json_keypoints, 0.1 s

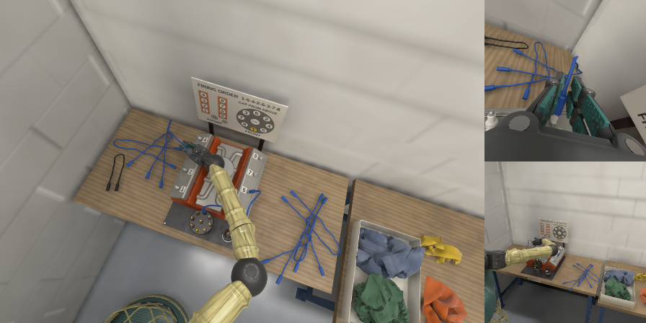R 985 -387 222, 64 61 -46, 74 -64 18, 15. Base. Camera 420 -549 1303, 39 -9 -91, -9 -99 6
{"arm": {"points": [907.5, -460.8, 277.7, 971.5, -375.9, 219.2, 997.7, -398.7, 225.5]}, "base": [0.0, 0.0, 0.000]}

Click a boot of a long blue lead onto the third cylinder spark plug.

{"arm": {"points": [906.3, -462.7, 272.4, 975.9, -382.7, 215.2, 990.8, -395.6, 218.8]}}
